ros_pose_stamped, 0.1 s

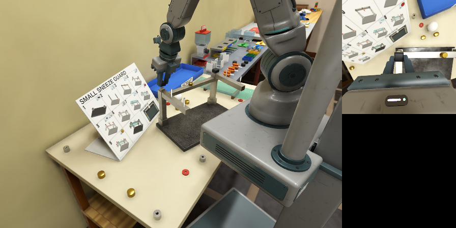R 472 138 246, 31 1 -95, 0 -100 -1, 26. Base. Camera -186 611 630, 65 -51 -56, -63 -78 -2
pose: {position: {x: 0.4722, y: 0.1375, z: 0.2456}, orientation: {x: -0.988, y: 0.000, z: -0.157, w: 0.003}}
gripper: {position: 0.0259}
base: {forward: 0.0000, left: 0.0000, turn_left: 0.000}

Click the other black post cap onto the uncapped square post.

pose: {position: {x: 0.4707, y: 0.1375, z: 0.2324}, orientation: {x: -0.987, y: -0.014, z: -0.159, w: 0.005}}
gripper: {position: 0.0003}
